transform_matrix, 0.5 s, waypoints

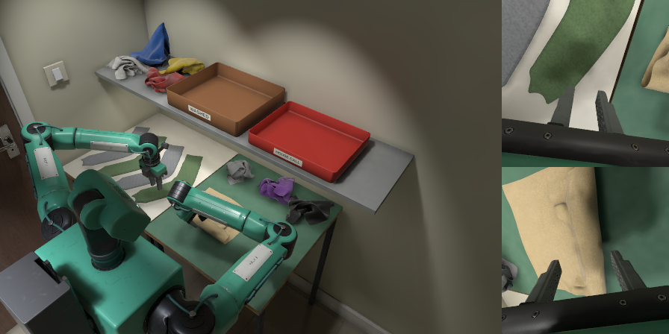R 488 124 852, 40 -1 -91, -91 0 -40, 68. L 491 371 871, 1 0 -100, 1 -100 0, 30. Base. Camera -193 -590 1960, 61 44 -66, 60 -80 3
right matrix: -0.002 -0.915 0.404 0.488 -1.000 0.000 -0.006 0.124 0.006 -0.404 -0.915 0.852; gripper: 0.068
left matrix: 1.000 0.006 0.006 0.491 0.006 -1.000 -0.002 0.371 0.006 0.002 -1.000 0.871; gripper: 0.030
base: 0.000 0.000 0.000

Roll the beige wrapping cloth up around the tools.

right matrix: -0.003 -0.940 0.342 0.510 -1.000 0.000 -0.007 0.126 0.007 -0.342 -0.940 0.807
left matrix: 1.000 0.006 0.005 0.491 0.006 -1.000 -0.002 0.371 0.005 0.002 -1.000 0.871
